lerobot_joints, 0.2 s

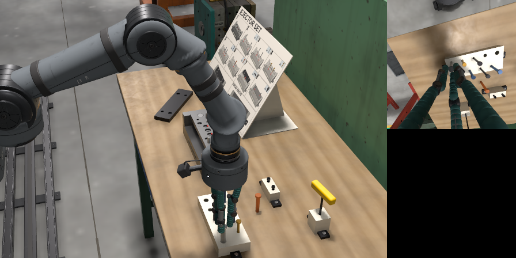R joints 24 -18 61 90 -9 34 -44, 607 -108 89, -1 0 -100, -49 87 1, 17. Torso joints 939. Base. Camera 336 -968 966, 19 80 -56, 97 -25 -2
{"j1.pos": 24.2, "j2.pos": -18.1, "j3.pos": 61.4, "j4.pos": 90.3, "j5.pos": -8.8, "j6.pos": 33.6, "j7.pos": -43.6, "grip.pos": 13, "t1.pos": 938.9, "forward.pos": 0.0, "left.pos": 0.0, "turn_left.pos": 0.0}

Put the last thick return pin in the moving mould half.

{"j1.pos": 24.2, "j2.pos": -18.2, "j3.pos": 59.9, "j4.pos": 91.0, "j5.pos": -9.0, "j6.pos": 34.5, "j7.pos": -43.9, "grip.pos": 9, "t1.pos": 938.9, "forward.pos": 0.0, "left.pos": 0.0, "turn_left.pos": 0.0}
